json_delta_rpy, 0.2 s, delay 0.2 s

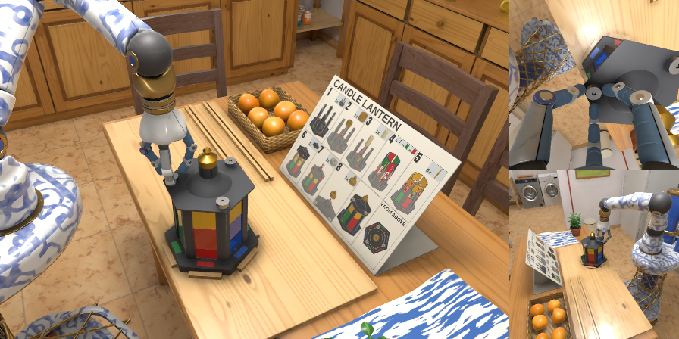R 306 -250 212, 3 -4 -100, 25 -97 5, 30, tips 0 -23 147, 20 12 146, -20 12 147. Base. Camera -147 -806 763, 63 48 -61, 62 -78 3

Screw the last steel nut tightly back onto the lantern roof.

{"arm": {"position": {"x": 0.2, "y": -0.1, "z": -0.5}, "rotation": {"roll": 0.6, "pitch": 2.0, "yaw": 21.5}, "grip": 0.16, "thumb": {"thumb_x": 0.0, "thumb_y": 3.1, "thumb_z": -0.5}, "index": {"index_x": -2.6, "index_y": -1.3, "index_z": -1.0}, "middle": {"middle_x": 3.0, "middle_y": -1.9, "middle_z": -1.1}}}
